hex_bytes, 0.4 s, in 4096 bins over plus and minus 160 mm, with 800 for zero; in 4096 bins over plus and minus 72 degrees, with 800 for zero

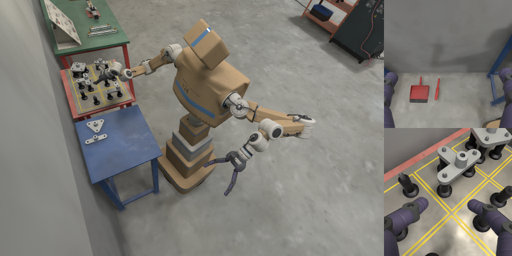R -546 1032 1068, -72 66 21, 28 -1 96, 50, tips 0 -34 146, 0 33 146. L 207 802 298, -63 63 -46, -54 7 84, 126, tips 0 75 146, 0 -74 147. Base. Camera 1171, 10 82 56, 99 -12 0

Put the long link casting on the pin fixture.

6522D96259987F469498F8008008008008008007FF7FC802800800800000800800800800800800800800800
